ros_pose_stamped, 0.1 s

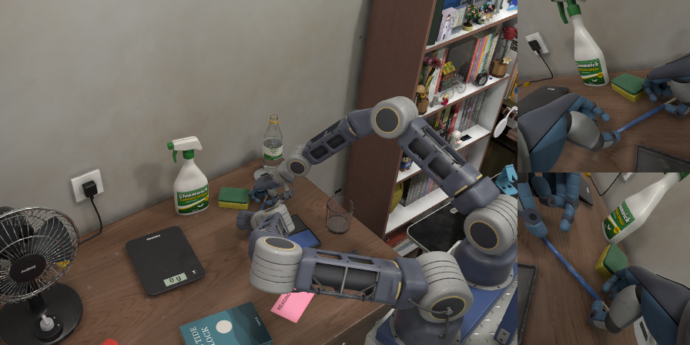R 842 4 8, 0 0 -100, 89 46 0, 10, tips 14 23 91, 15 56 92, 5 37 62, -8 34 56. L 786 110 37, 25 -51 -82, -89 -45 0, 12, tips 12 -22 104, 13 -57 105, 5 -37 62, -8 -34 56. Camera -73 1008 1263, 52 -56 -64, -72 -69 2
right_pose: {position: {x: 0.8422, y: 0.0039, z: 0.0084}, orientation: {x: 0.519, y: 0.855, z: 0.001, w: 0.000}}
right_gripper: {position: 0.0103}
right_thumb: {thumb_x: 0.0140, thumb_y: 0.0233, thumb_z: 0.0906}
right_index: {index_x: 0.0148, index_y: 0.0557, index_z: 0.0916}
right_middle: {middle_x: 0.0049, middle_y: 0.0367, middle_z: 0.0625}
right_ring: {ring_x: -0.0083, ring_y: 0.0338, ring_z: 0.0555}
left_pose: {position: {x: 0.7864, y: 0.1102, z: 0.0368}, orientation: {x: 0.812, y: -0.501, z: 0.254, w: 0.158}}
left_gripper: {position: 0.0118}
left_thumb: {thumb_x: 0.0124, thumb_y: -0.0225, thumb_z: 0.1040}
left_index: {index_x: 0.0129, index_y: -0.0570, index_z: 0.1054}
left_middle: {middle_x: 0.0053, middle_y: -0.0366, middle_z: 0.0621}
left_ring: {ring_x: -0.0083, ring_y: -0.0337, ring_z: 0.0556}

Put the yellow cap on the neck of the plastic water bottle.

right_pose: {position: {x: 0.8423, y: 0.0034, z: 0.0040}, orientation: {x: 0.519, y: 0.854, z: 0.001, w: 0.000}}
right_gripper: {position: 0.0105}
right_thumb: {thumb_x: 0.0141, thumb_y: 0.0231, thumb_z: 0.0907}
right_index: {index_x: 0.0141, index_y: 0.0559, index_z: 0.0922}
right_middle: {middle_x: 0.0049, middle_y: 0.0367, middle_z: 0.0626}
right_ring: {ring_x: -0.0083, ring_y: 0.0345, ring_z: 0.0553}
left_pose: {position: {x: 0.7864, y: 0.1102, z: 0.0367}, orientation: {x: 0.812, y: -0.501, z: 0.254, w: 0.158}}
left_gripper: {position: 0.0116}
left_thumb: {thumb_x: 0.0123, thumb_y: -0.0221, thumb_z: 0.1040}
left_index: {index_x: 0.0127, index_y: -0.0567, index_z: 0.1054}
left_middle: {middle_x: 0.0052, middle_y: -0.0366, middle_z: 0.0620}
left_ring: {ring_x: -0.0083, ring_y: -0.0337, ring_z: 0.0552}
